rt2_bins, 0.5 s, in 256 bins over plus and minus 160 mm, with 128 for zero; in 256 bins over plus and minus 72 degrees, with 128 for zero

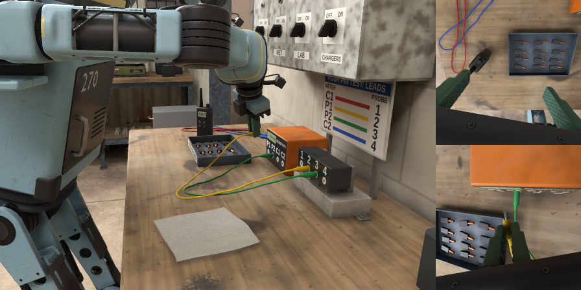R 480 137 110, 14 38 -91, 50 -83 -27, 10. L 358 393 279, 0 0 -100, 0 -100 0, 110. Base. Camera 405 -869 363, -3 96 -28, 100 3 0

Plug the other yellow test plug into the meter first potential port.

0 136 164 81 133 132 102 255 128 128 128 128 128 128 0 128 128 128
